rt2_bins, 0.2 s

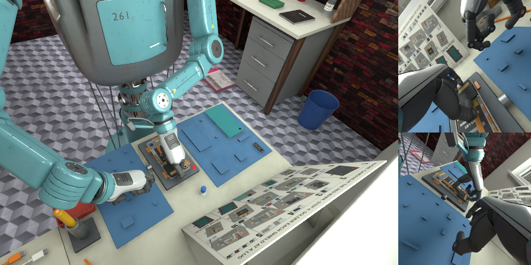R 489 -215 56, 0 0 -100, 9 100 0, 25, tips 16 19 106, 17 74 107, 7 44 74. L 461 -76 23, 4 0 -100, -100 -1 -4, 26, tips 17 -19 106, 16 -76 108, 6 -44 65. Base. Camera 761 -257 641, -47 42 -77, 58 81 9

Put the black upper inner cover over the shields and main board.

0 128 128 128 128 128 128 189 128 128 128 128 128 128 128 128 128 128 128 128 128 128 128 225 128 128 128 128 128 128 128 128 129 128 128 128
